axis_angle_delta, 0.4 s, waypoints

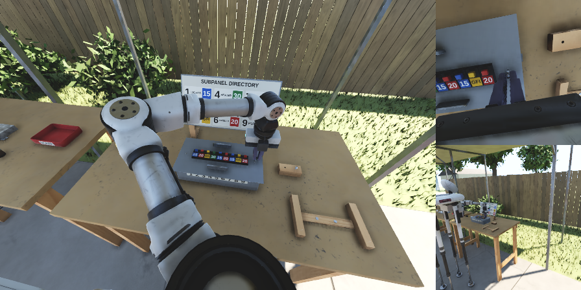R 668 -64 113, 0 -1 -100, 8 -100 1, 8. Base. Head 10 46. Camera 249 15 585, 69 12 -72, 18 -98 0

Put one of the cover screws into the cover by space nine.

position: -0.1 0.1 -0.3; rotation: 0.84 0.10 -0.53 0.2; gripper: 0.0
base: 0.0 0.0 0.0
